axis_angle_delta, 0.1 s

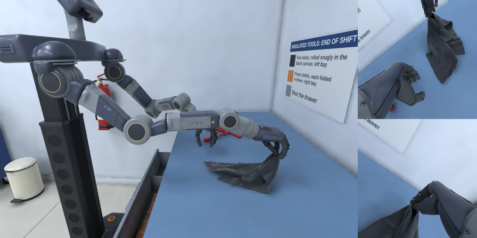R 816 -152 947, 41 9 -91, 91 0 41, 0, tips 14 43 125, 27 48 125, 4 53 127, -13 47 122, -27 49 109. L 565 41 888, 0 -7 -100, -100 0 0, 36, tips 15 -22 124, 21 -72 125, 4 -73 125, -12 -73 122, -27 -75 109. Base. Camera 535 -805 1282, -11 95 -30, 99 10 -4

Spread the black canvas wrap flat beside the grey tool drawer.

right position: 0.1 0.0 -1.0; rotation: 0.01 -1.00 0.00 0.7; thumb: 0.4 2.8 -1.2; index: -0.7 -1.2 -0.6; middle: 0.1 -1.0 -0.5; ring: 0.0 0.1 0.0; little: 0.0 0.0 0.0
left position: 0.1 0.0 0.0; rotation: 0.06 -0.98 -0.17 0.1; gripper: 3.6; thumb: 0.0 0.0 0.0; index: 0.0 0.0 0.0; middle: 0.0 0.0 0.0; ring: 0.0 0.0 0.0; little: 0.0 0.0 0.0
base: 0.0 0.0 0.0
